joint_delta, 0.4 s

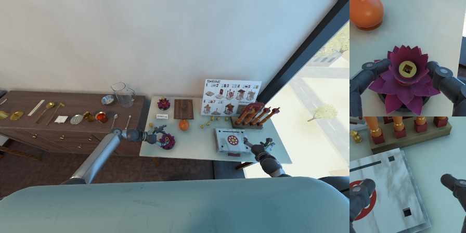R joints -41 64 -18 105 32 -25 157, 402 -529 114, 77 -28 -57, -34 -94 1, 83, tips 0 -51 145, 23 102 129, 0 50 147, -23 102 129. L joints 7 26 -23 85 -61 -8 98, 454 48 91, 16 -80 -58, -98 -20 1, 41, tips 0 31 145, 23 -85 142, 0 -28 147, -23 -84 142. Torso joints 923. Base. Camera 124 -4 837, 56 -2 -83, -3 -100 0

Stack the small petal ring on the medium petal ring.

R500500500500500500500501t500500500i500500500m500500500r500500500 L498498500495506500496485t500494499i500499500m500507498r500500500 B500500500
